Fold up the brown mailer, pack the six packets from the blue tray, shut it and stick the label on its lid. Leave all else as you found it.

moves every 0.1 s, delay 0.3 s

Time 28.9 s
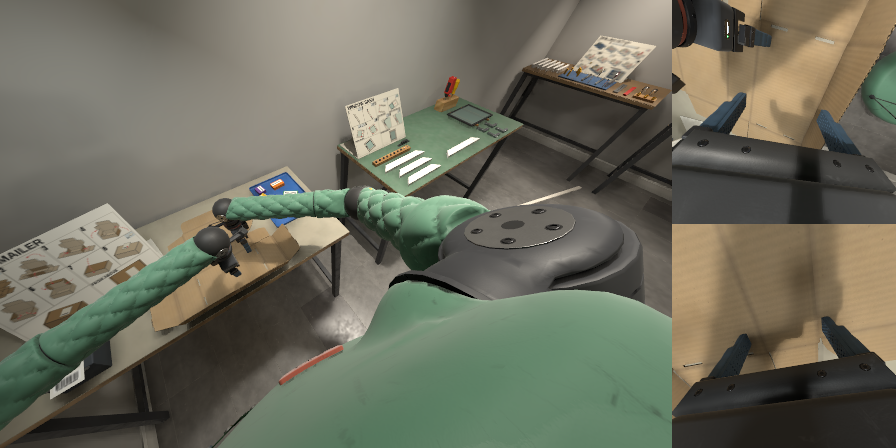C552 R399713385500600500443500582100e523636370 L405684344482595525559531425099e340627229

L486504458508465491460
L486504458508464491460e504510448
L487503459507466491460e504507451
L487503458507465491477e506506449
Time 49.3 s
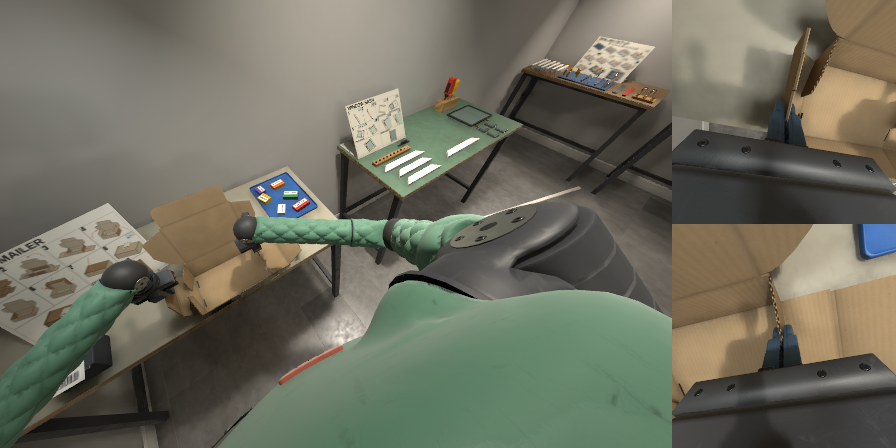C552 R418702371480594526582501557002e555656353 L363686319485597521582500558002e338633186

R506511494513500507500e513505493 L508497505
R506511495512500507500
R505510495511499506500
R504508496508499504500 L502497500
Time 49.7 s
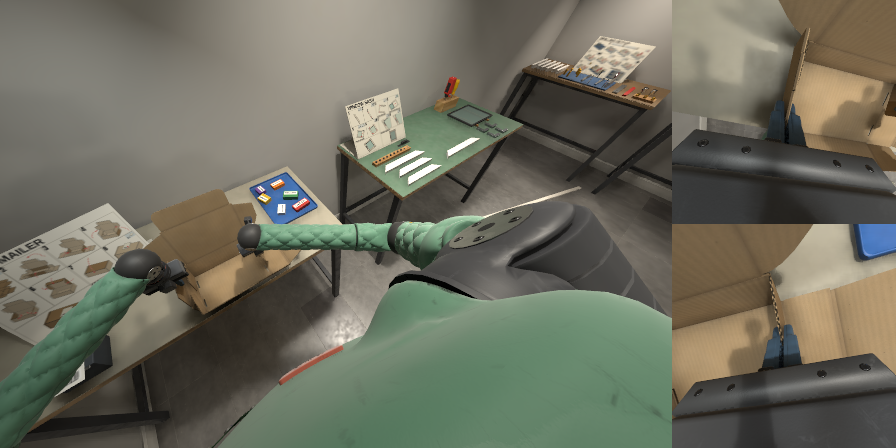C552 R418703370473589537582502557003e559658350 L370682324485597520581501558002e340635193

R503506496505500501500
hold
R502506497501499499500
hold
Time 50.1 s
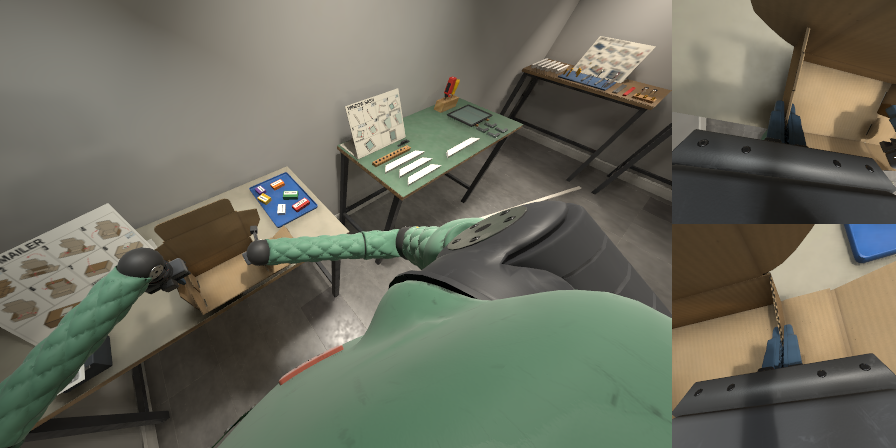C552 R419706369464579550582502557003e565660347 L370682325485597521582500558002e340636194

hold
L501497500500500500500
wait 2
L502497500
L502498500500500500540
L501498500500500500540
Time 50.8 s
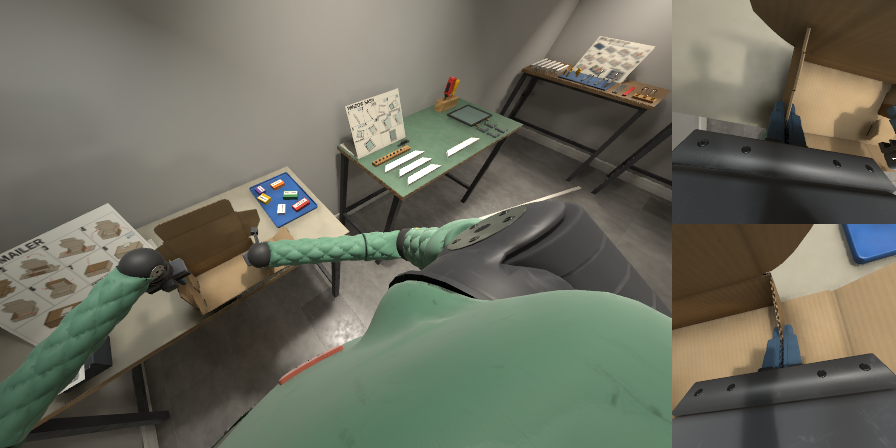C552 R419706368463578551582501557003e565660346 L370683325485597520582501558002e340636194

L501498500500500500540
L501499499500500500540
L502499499500500500540
L502498500500500500540
L502498500500500500529
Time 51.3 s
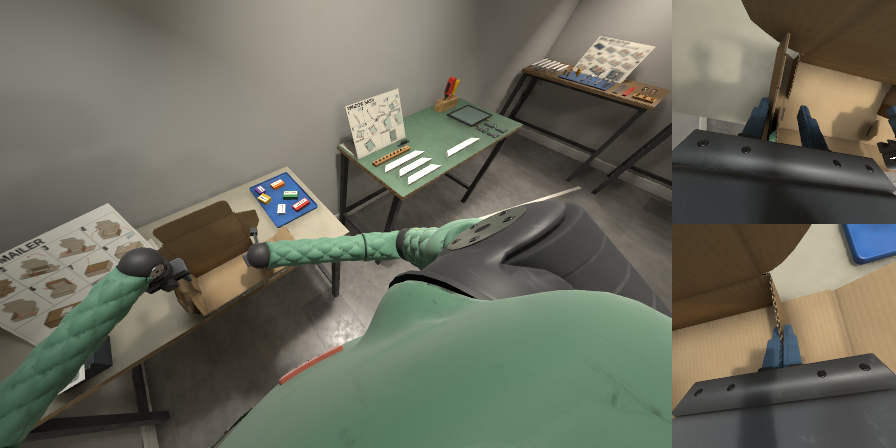C552 R419706368464578552582500557002e565661346 L370683325485597520581501558042e340636194

hold
L502499500500501500500
R503506499 L510501501500505501500
L521503502499511502500
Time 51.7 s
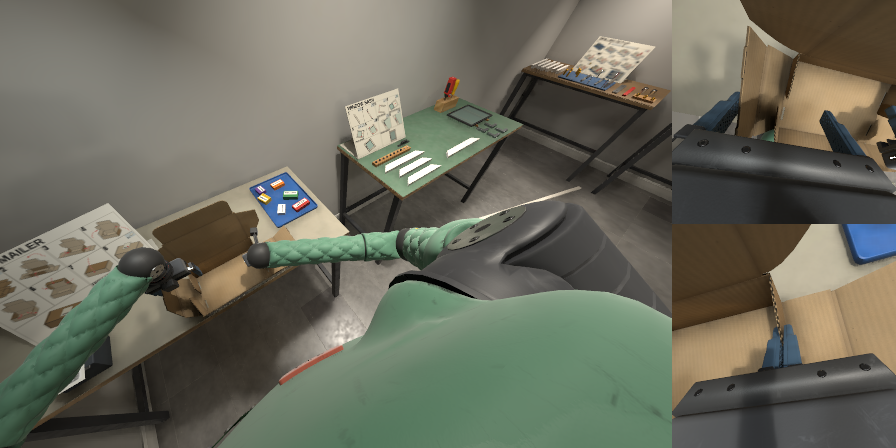C552 R419706368464578552582500557002e565661346 L370682325485597520581501558109e340636194

L530505496497520506500
L535506488496529510500
L532507477495534512500
L526507468495536514500
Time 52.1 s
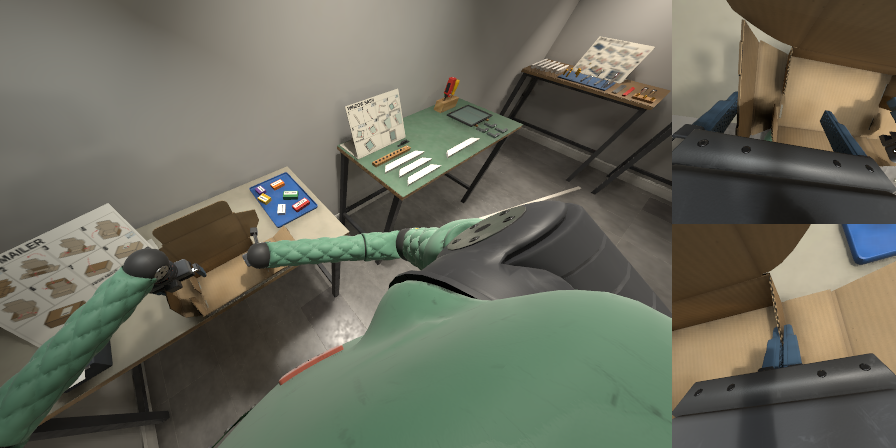C552 R419706368464578552582500557002e565661346 L375684325485597521586502551109e340636196

L520509468496534516500e489485489
R502507499 L516512473498528517500
L512514485501517516500
L507516495504507514500
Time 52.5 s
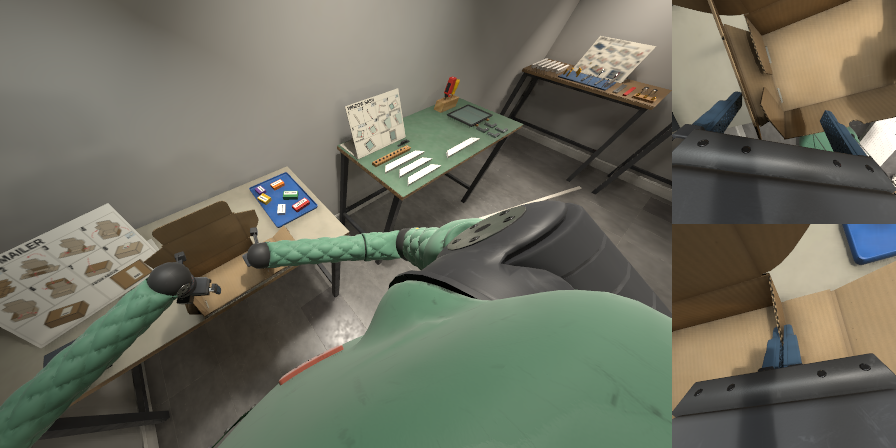C552 R419706368464577552582500557002e565660346 L387687316478595524598521505110e338633193

R503508499 L500511509504501508500
L492504519502500501500
R503509499 L490500525501500497500
L492499526501500495500
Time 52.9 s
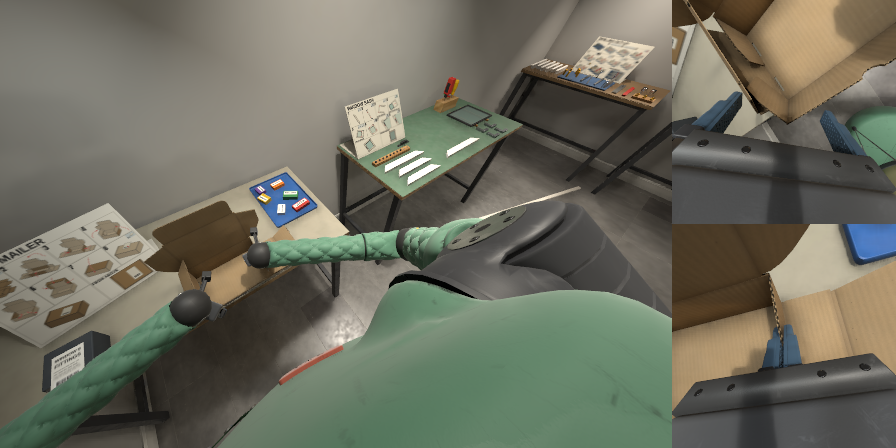C552 R419706369464577552582500557002e565660347 L391693309463587533587545479110e337632191

L500497523500499493500e500499516
R502510499 L510497517499499491500e501501516
L517500516496499489500e503504519
R502511499 L518504515492500488500
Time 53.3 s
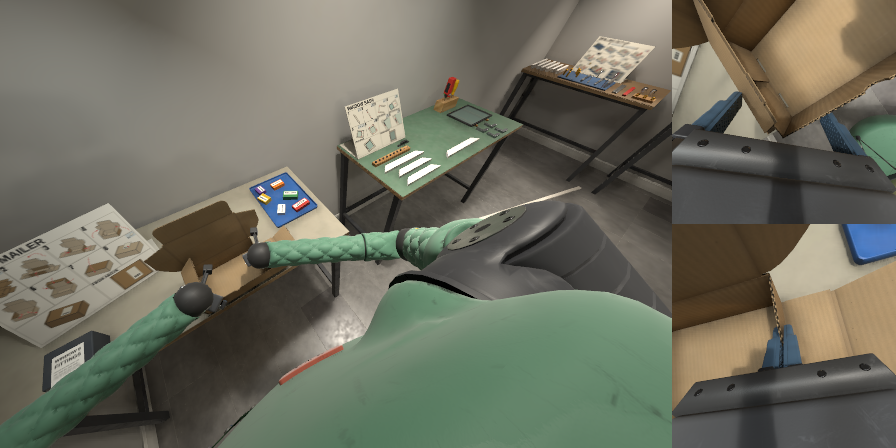C552 R419706369464577552582500557002e565661347 L388694319465587535588544480110e337633196

L515506513489500488500
R502511499 L511509510486500487500
L507513507486501487500
R502509499 L502516503487500489500
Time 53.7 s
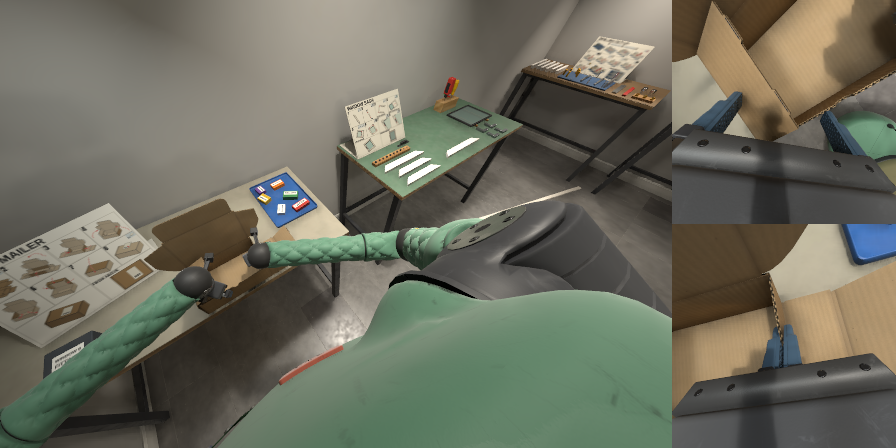C552 R419706369464577552582500557003e565661347 L393695325477593528593529479110e339634204

L498519498490500491500
L494520495493500493500
L492517494496500496500
L493513494
